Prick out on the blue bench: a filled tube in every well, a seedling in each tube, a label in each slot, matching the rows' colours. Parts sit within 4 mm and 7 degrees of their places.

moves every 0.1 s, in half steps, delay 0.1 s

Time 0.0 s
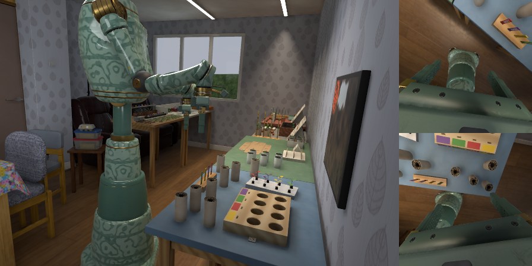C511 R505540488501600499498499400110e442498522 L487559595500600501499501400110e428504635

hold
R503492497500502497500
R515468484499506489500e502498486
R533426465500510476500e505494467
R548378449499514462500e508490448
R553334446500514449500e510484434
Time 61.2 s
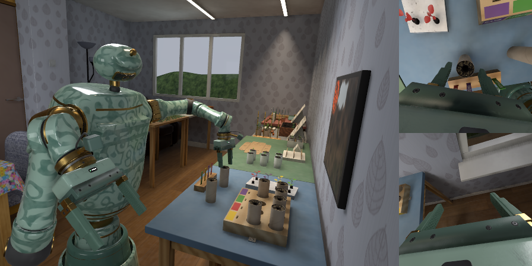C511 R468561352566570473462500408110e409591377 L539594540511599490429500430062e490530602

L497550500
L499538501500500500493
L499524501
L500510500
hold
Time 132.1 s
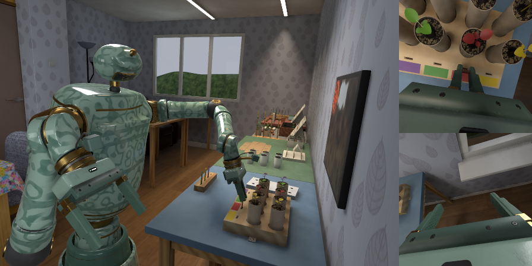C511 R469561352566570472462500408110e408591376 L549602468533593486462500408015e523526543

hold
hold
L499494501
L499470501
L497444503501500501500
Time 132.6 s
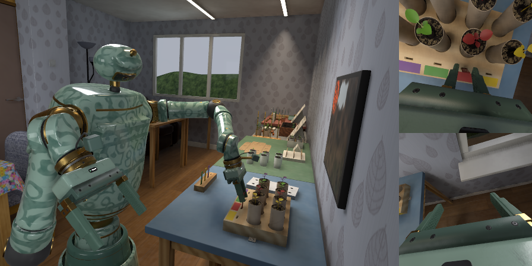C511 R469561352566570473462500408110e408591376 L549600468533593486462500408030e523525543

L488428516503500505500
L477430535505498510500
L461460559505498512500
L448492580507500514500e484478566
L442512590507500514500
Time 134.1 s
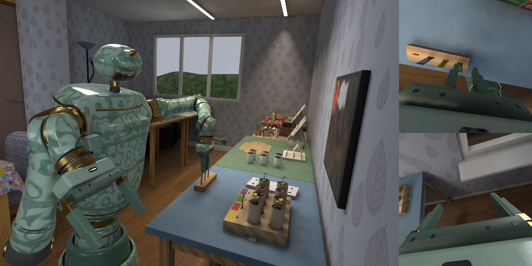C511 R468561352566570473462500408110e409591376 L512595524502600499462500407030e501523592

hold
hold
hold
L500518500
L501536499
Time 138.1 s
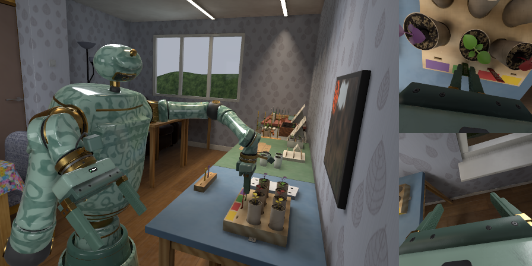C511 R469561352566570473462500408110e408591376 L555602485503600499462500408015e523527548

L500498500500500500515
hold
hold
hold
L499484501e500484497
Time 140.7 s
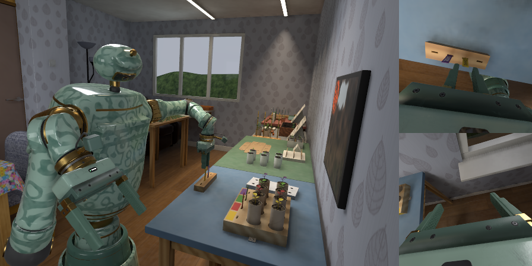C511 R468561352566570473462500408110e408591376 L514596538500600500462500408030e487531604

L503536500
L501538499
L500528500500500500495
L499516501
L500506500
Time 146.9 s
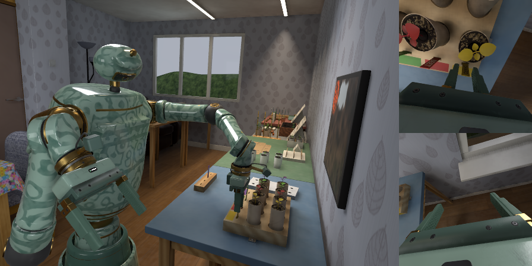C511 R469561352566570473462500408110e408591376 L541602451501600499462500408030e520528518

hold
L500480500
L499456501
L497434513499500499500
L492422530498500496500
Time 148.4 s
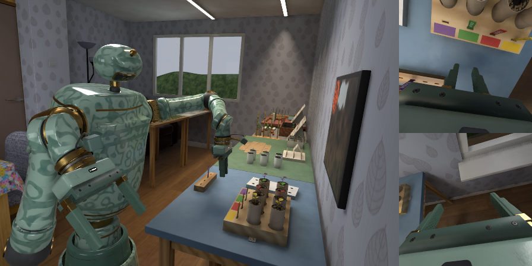C511 R469561352566570473462500407110e409591376 L531588496510599495462499408030e516517568

L476508609501500496500
L476510609501500496500
L475510606500500497500
L475510606500500497500
L475508606501500496500
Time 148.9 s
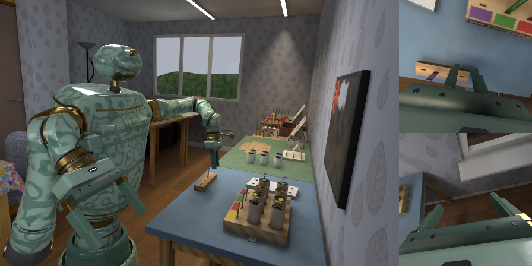C511 R469561352566570473462500407110e409591376 L524591524514599493462499408030e497526597

L477508605500500494500
L481516585
L487528558501498499500
L493524529e465518512
L498512511501500499500
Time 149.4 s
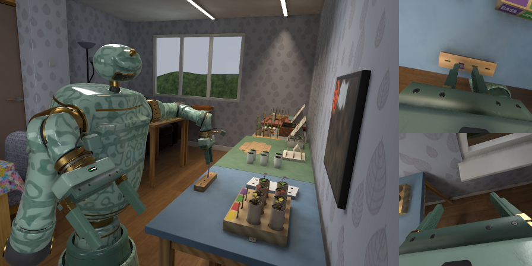C511 R468561353566570473462500408110e408591376 L519595547518598492462499407030e471537612

hold
hold
L500502500
L500518500
L501534499
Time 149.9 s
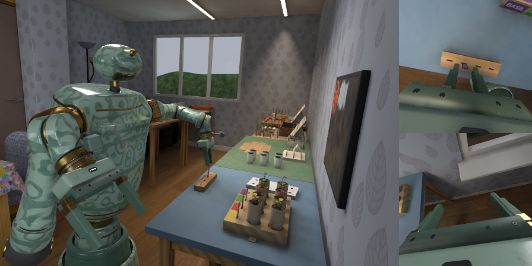C511 R469561352566570473462500408110e408591376 L519596549519598493462500407030e469538613

L501536499
L500528500500498500495
L499516501
L499506501
hold
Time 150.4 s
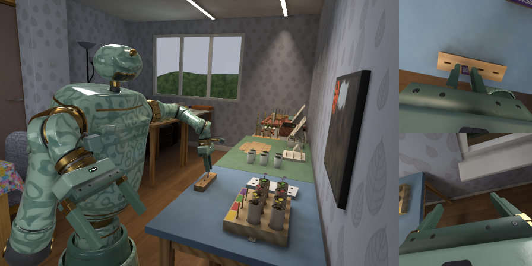C511 R469561352566570473462500408110e408591376 L519604549519598493463500407025e471538612

hold
L500500500500500500488
hold
L500496500
L500474500
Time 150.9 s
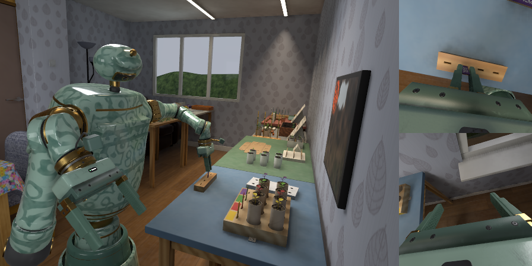C511 R468561352566570472462500408110e408591376 L519604549518598493463500407015e471538612

L501450496500500500497
L513434482
L533430465499502499500
L554452441
L569478425
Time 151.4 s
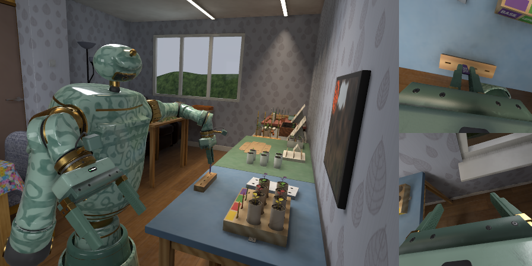C511 R468561352566570472462500408110e408591376 L523591545519598492462500407015e475535611

L574500416501500499500
L576510415500500497500e599460422
L577514416
L579514417498502496500
L577514416
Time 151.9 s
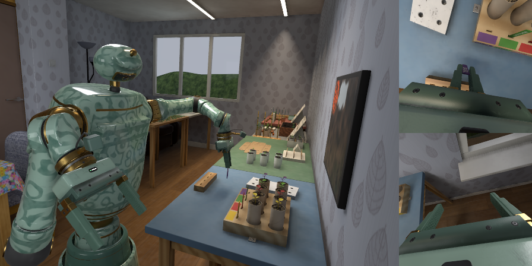C511 R469561352566570472462500408110e408591376 L542591523519598493462500407015e502524592

L573514418
L565512427
L554510441498500496500
L531506468
hold
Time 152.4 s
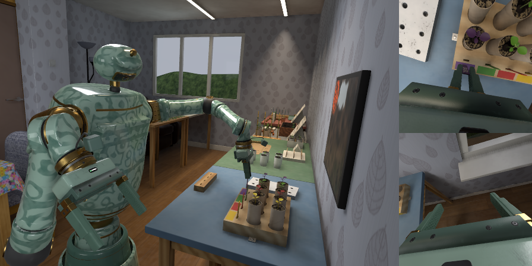C511 R469561352566570472462500408110e408591376 L562594502521598492462500408015e517524568

hold
L500500503
hold
L500504503
L499508504
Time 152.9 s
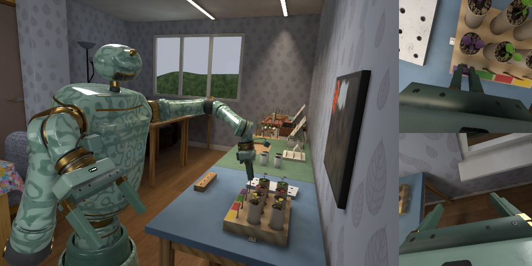C511 R469561352566570473462500408110e408591376 L562595502521597492462500408015e517524568

L500514503
L500522503
L500530500e504508493
L500532500
L499520501
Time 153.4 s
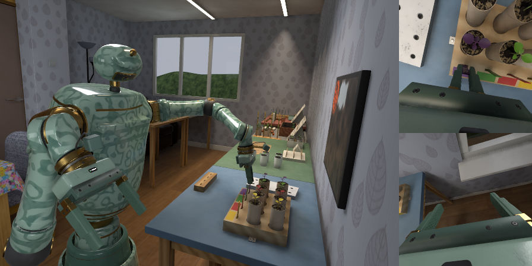C511 R469561352566570473462500408110e408591376 L562600502521597491462500408015e517526568

hold
hold
hold
L499502501501500501515
hold
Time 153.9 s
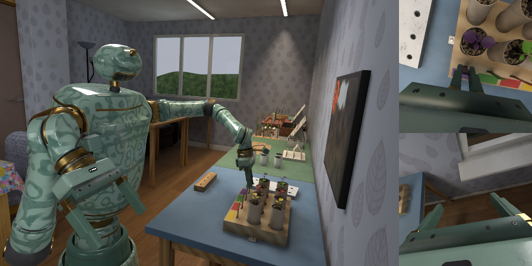C511 R468561352566570473462500408110e408591376 L562602502522597491462500408015e518527567

L500500500500500500500
L499498499
L497494500
L499478501
L497458503
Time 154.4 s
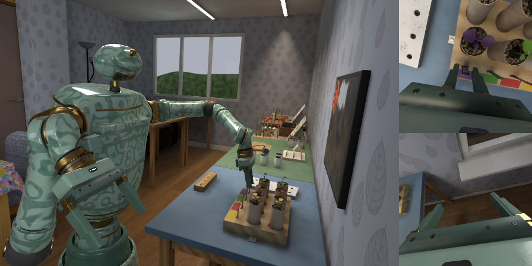C511 R469561352566570473462500408110e409591376 L562602502521597492462500408030e518527567

L481444507
L463440515
L445444523
L432450528
L427452531
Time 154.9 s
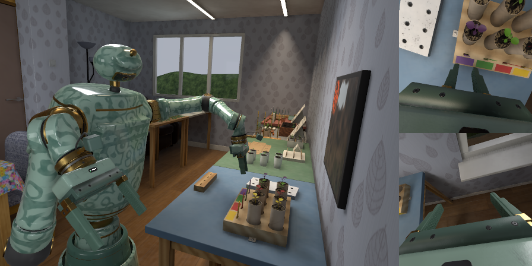C511 R469561352566570473462500408110e409591376 L553587506522597491462500408030e514521574

L427452531
L438460525
L450470520
L472484510
L489494504
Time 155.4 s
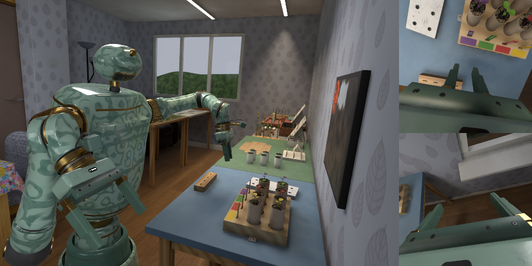C511 R468561352566570473462500408110e408591376 L537577512522597491461500408030e506517586

L499500501
hold
hold
hold
hold
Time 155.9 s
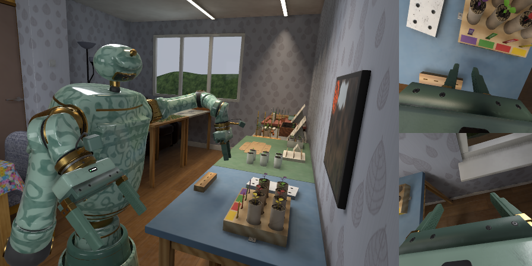C511 R469561352566570473462500408110e408591376 L537577513521597491462500408030e505517586

hold
hold
hold
hold
hold
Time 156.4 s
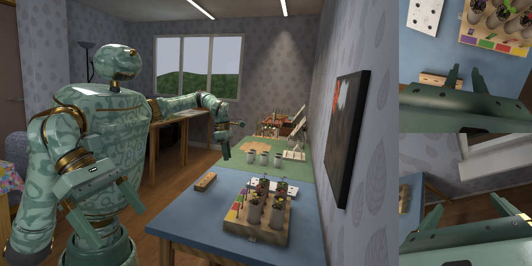C511 R469561352566570473462500408110e408591376 L537577513521597491462500408030e505517586

done
